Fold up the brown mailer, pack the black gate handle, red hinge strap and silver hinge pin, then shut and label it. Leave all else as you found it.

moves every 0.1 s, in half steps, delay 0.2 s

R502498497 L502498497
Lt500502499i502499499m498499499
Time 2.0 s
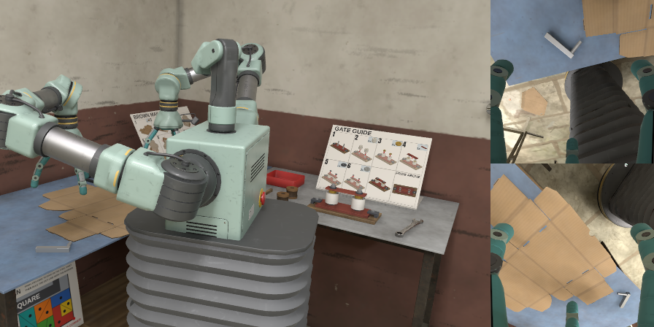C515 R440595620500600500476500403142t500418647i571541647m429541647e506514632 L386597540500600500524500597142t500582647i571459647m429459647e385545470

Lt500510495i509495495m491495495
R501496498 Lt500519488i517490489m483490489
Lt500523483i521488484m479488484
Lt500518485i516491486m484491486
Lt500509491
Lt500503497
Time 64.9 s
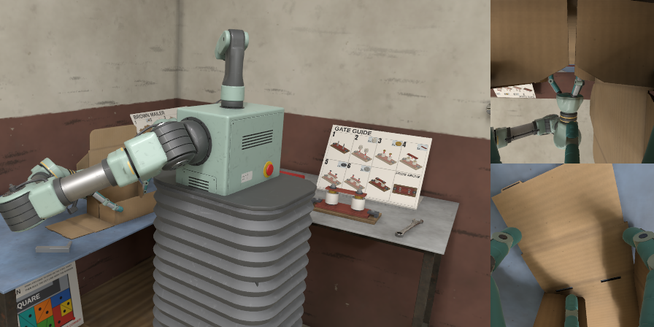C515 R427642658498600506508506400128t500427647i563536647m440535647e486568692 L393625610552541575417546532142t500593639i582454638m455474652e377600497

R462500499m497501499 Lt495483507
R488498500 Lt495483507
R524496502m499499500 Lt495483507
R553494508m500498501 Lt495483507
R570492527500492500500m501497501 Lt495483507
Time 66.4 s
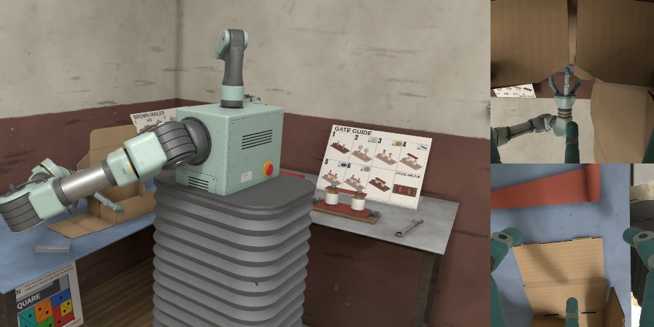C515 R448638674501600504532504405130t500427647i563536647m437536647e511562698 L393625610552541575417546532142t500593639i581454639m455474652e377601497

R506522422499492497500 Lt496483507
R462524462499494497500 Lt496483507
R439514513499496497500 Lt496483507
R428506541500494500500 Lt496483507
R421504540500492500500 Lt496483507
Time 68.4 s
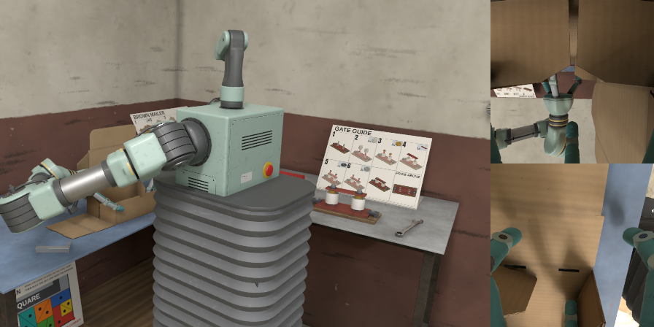C515 R431643648502600504551502414132t500427646i563536647m433537645e482566690 L393625610552541575417546532142t500595638i580455640m455474652e377601497

R516492583500506500500m503500501 Lt495481508i483524509
R539488580500508500500m503499501 Lt495481508
R550488569502508501500 Lt495481508
R542490543 Lt495481508
Lt495481508
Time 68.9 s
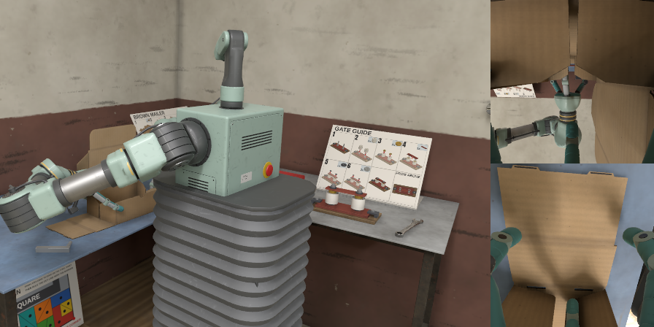C515 R432642661502600503548502412131t500427646i563536647m436538646e490564694 L393625610552541575417546532142t500595638i580454640m455474652e377601497

Lt495480508
R503498499m500499500 Lt495480508
Lt495480508
R508496507504502498500 Lt495481508
R523486536512502491500 Lt495481508
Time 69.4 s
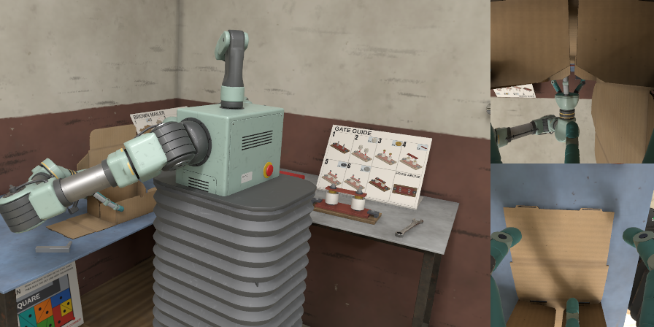C515 R438641667502600504547503412130t500427646i563536647m436537646e497563696 L393625610552541575417546532142t500594638i580454640m455474652e377601497

R540472567524502482500 Lt495481508
R551458592535500476500e504436498 Lt495481508
R552450597538498474500 Lt495481508
R550444598537496473500 Lt495481508
R549446595538496471500 Lt495481508
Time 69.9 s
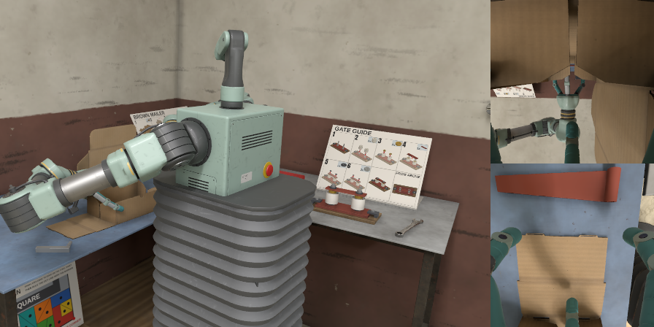C515 R443637677510598515546509412130t500427647i563536647m436536646e498558696 L393625610552541575417546532142t500594638i580454640m455474652e377601497

R551460592538500474500 Lt495481508
R551476583539506476500 Lt495481508
R545492566533508482500 Lt495481508
R534498545526508487500 Lt495481508
R521500524516504493500 Lt495481508
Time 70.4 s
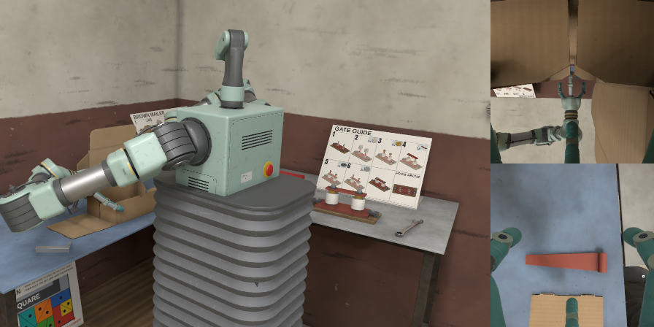C515 R454628698528587541550523416130t500427647i563536647m436536646e498546694 L393625610552541575417546532142t500594638i580454640m455474652e377601497

Lt495481508
Lt495480508
Lt495480508
Lt495480508
Rt500499500 Lt495480508
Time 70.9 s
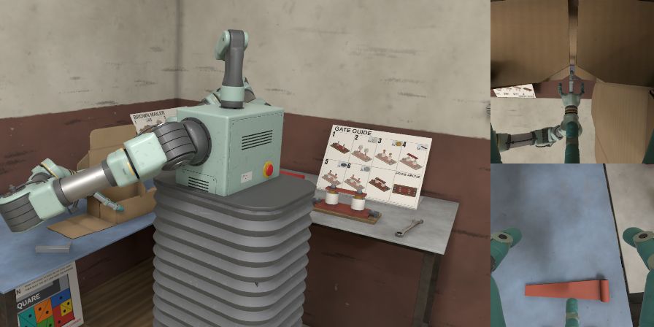C515 R459628704534580550549530418130t500427647i563536647m436536646e496545694 L393625610552541575417546532142t500594638i580454640m455474652e377601497

Rt500493498i506504498m494504498 Lt495480508
Rt500480492i518510493m483510493 Lt495480508
Rt500471485i527515486m474515486 Lt495480508
Rt500473484i526515484m475515484 Lt495480508
Rt500483488m483510488 Lt495480508
Lt495480508
Lt495480508
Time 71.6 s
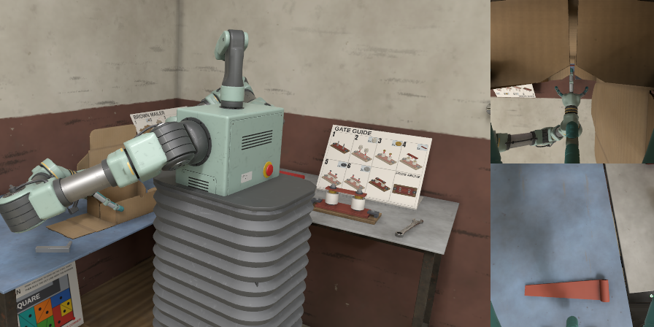C515 R459628704534580550549530418142t500395631i591553633m409552633e496545694 L393625610552541575417546532142t500594638i580454640m455474652e377601497

Lt495480508
R503500499 Lt495480508
R503508499 Lt495480508
R503518499 Lt495480508
R501530498 Lt495480508
R499536497 Lt495480508
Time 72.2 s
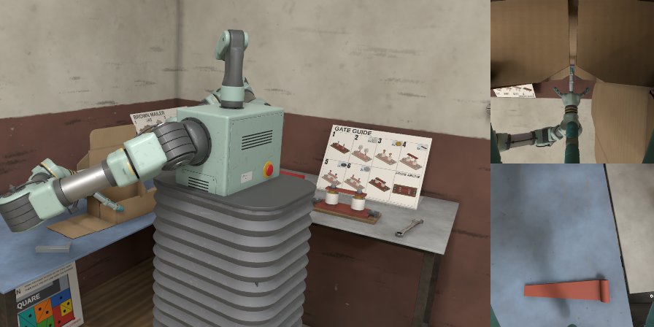C515 R459629704535580550549530418142t500391627i595555629m404555628e496545694 L393625610552541575417546532142t500594638i580454640m455474652e377601497

R499530495 Lt495480508
R496514491501500503500 Lt495480508
R495510488499500502500 Lt495480508i483524509
R495514488496500502500 Lt495480508
R500530496480500511500m496502496 Lt495480508
